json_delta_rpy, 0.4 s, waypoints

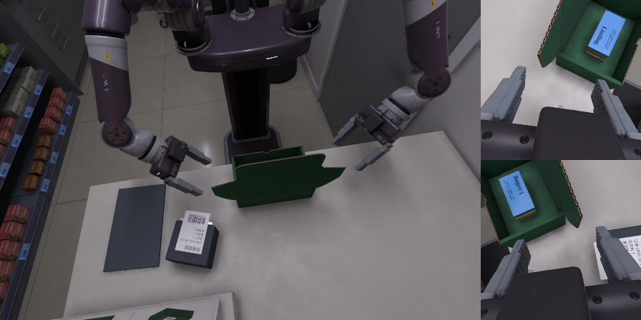R 551 -194 1056, 23 63 -74, 96 -28 6, 84. L 547 200 1054, 25 -62 -74, -95 -31 -6, 84. Base. Camera 839 -76 1605, -50 -1 -87, 12 99 -9

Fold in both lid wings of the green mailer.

{"right": {"position": {"x": 21.4, "y": 36.1, "z": -38.8}, "rotation": {"roll": -0.6, "pitch": -1.0, "yaw": 8.2}, "grip": 0.47}, "left": {"position": {"x": 21.6, "y": -33.2, "z": -37.9}, "rotation": {"roll": 0.3, "pitch": -0.5, "yaw": -7.5}, "grip": 0.47}, "base": {"forward": -0.1, "left": 0.1, "turn_left": 0.0}}
